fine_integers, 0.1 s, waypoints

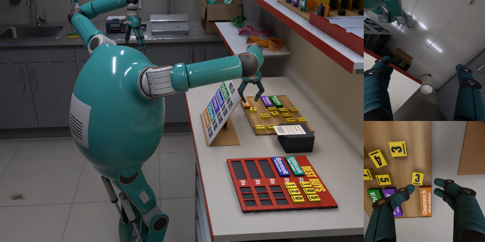R 568 -185 76, 0 0 -100, -84 54 0, 39, tips 0 -29 145, 12 28 146, -12 28 146. L 268 365 272, -1 0 -100, -3 100 0, 126, tips 0 75 145, 12 -74 147, -12 -74 147. Base. Camera -695 -1334 822, 53 71 -46, 80 -60 -1
56818,-18460,7609,-15016,27590,20,3923,0,-2861,14497,1151,2776,14639,-1152,2767,14629,26839,36478,27191,420,-31270,-34,12610,0,7513,14545,1151,-7405,14655,-1152,-7405,14655,0,0,0

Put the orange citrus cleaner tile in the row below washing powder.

60680,-12358,6291,-14941,27414,-568,3918,0,-2888,14503,1151,2798,14640,-1152,2790,14630,26906,36408,27220,446,-31285,-21,12610,0,7514,14545,1152,-7405,14655,-1152,-7405,14655,-26,-26,2
